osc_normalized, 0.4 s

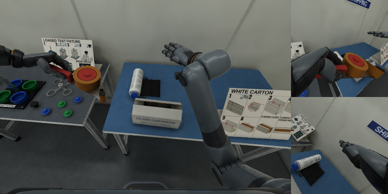R 579 -127 1162, 39 10 -91, 88 24 41, 28, tips 58 103 74, 33 143 97, 6 153 102, -22 141 101. L 529 338 1166, -24 -65 -72, -94 34 1, 16, tips 17 -31 123, 25 -63 125, 6 -63 123, -14 -61 121. Base. Head 0 52. Camera 126 1 1517, 62 0 -78, 0 -100 0

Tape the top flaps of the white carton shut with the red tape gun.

[-0.001, 0.000, -0.031, 0.000, 0.000, 0.000, 0.43, 0.000, 0.000, 0.000, 0.000, 0.000, 0.000, 0.000, 0.000, 0.000, 0.000, 0.000, 0.000, 0.000, 0.000, -0.029, 0.000, 0.000, 0.000, 0.98, 0.000, 0.000, 0.000, 0.000, 0.000, 0.000, 0.000, 0.000, 0.000, 0.000, 0.000, 0.000, 0.000, 0.000, 0.001, 0.000, 0.000]
